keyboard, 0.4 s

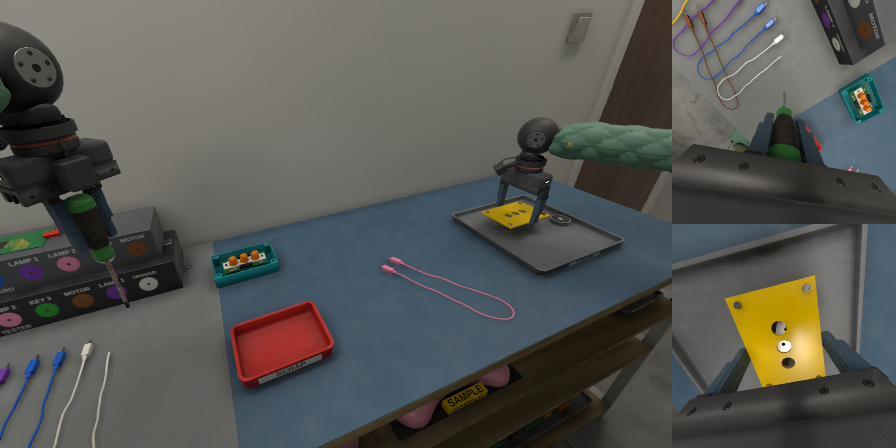R 490 430 769, 0 100 0, -40 0 92, 99. L -348 221 366, 0 100 0, 42 0 91, 29. Base. Camera 487, -2 51 86, 100 4 0

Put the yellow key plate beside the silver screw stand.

R> a2 x9 L> x19
